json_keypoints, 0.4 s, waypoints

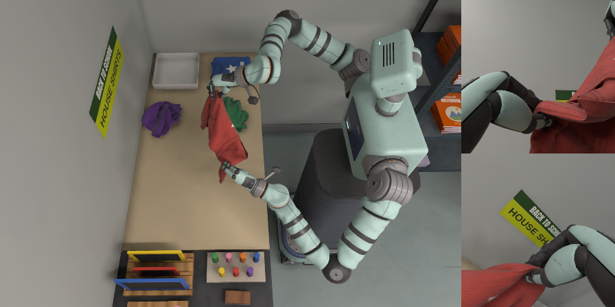R 558 -48 1314, 35 -7 -94, 91 -20 35, 0, tips 8 29 105, 18 39 104, 4 43 108. L 524 121 1165, 69 -69 -20, -55 -32 -77, 0, tips 13 -31 105, 18 -41 105, 6 -40 105. Base. Camera 498 658 2129, 1 -52 -86, -100 1 -1
{"right": {"points": [516.4, -39.3, 1426.3, 548.7, -46.2, 1310.5, 566.9, -50.2, 1317.5], "thumb": [8.3, 29.3, 105.3], "index": [18.5, 38.9, 104.4], "middle": [4.1, 43.5, 107.9]}, "left": {"points": [440.7, 204.2, 1188.5, 518.2, 117.6, 1156.9, 529.1, 124.1, 1172.3], "thumb": [12.5, -30.9, 105.0], "index": [17.9, -40.6, 105.0], "middle": [5.6, -40.2, 105.0]}, "base": [0.0, 0.0, 0.000]}

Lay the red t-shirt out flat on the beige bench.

{"right": {"points": [515.7, -55.1, 1414.9, 548.9, -59.8, 1299.2, 567.4, -62.6, 1306.4], "thumb": [15.4, 56.4, 94.7], "index": [15.1, 24.8, 96.4], "middle": [3.9, 30.7, 100.8]}, "left": {"points": [448.4, 210.4, 1233.6, 521.1, 130.9, 1179.7, 532.3, 132.4, 1196.2], "thumb": [14.9, -54.3, 95.0], "index": [15.9, -25.4, 97.9], "middle": [4.0, -33.6, 101.3]}, "base": [0.0, -0.7, 0.000]}
